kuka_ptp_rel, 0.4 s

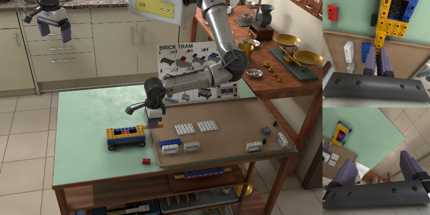R joints 99 28 -88 82 97 -98 54, 593 -140 437, 0 0 -100, 0 -100 0, 94. L joints 53 43 -74 94 63 -81 -1, 513 237 105, 1 -2 -100, -77 -63 0, 8. Torso joints 469. Base. Camera 1385 711 958, -71 -36 -61, -47 88 4

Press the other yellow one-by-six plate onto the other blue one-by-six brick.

L: PTP_REL {A1 2.32, A2 -12.03, A3 -1.32, A4 -7.34, A5 -1.91, A6 -2.13, A7 4.79}
L: GRIP(0.4)
